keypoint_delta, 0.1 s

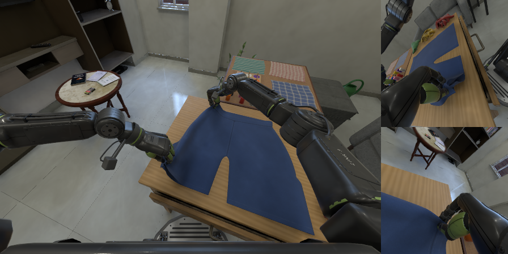R 122 512 586, 5 100 5, -62 -1 79, 1, tips 16 31 124, 21 47 125, 6 47 125, -12 47 122, -27 49 109. L -104 469 234, -1 100 3, -100 -1 0, 0, tips 15 -51 123, 21 -67 125, 3 -61 126, -12 -59 121, -28 -61 109. Base. Head 0 50. Camera 1334, 0 77 64, 100 0 0

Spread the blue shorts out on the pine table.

R505492499497501503503501496t503534484i498481490m499490494r500501500l500500500 L513483495500500499500500499t504470482i499517495m502511496r500500500l500500500 B500500500
